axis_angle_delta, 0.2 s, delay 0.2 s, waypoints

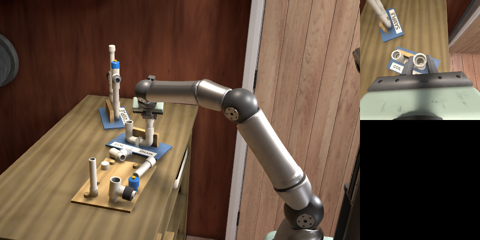R 595 -361 153, 9 -70 -71, -99 -12 0, 33. Base. Camera 296 1071 783, 11 -91 -40, -99 -14 4

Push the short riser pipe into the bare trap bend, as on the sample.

position: 0.0 0.0 -2.6; rotation: 0.96 0.27 0.03 1.9; gripper: 2.3
base: 0.0 0.0 0.0
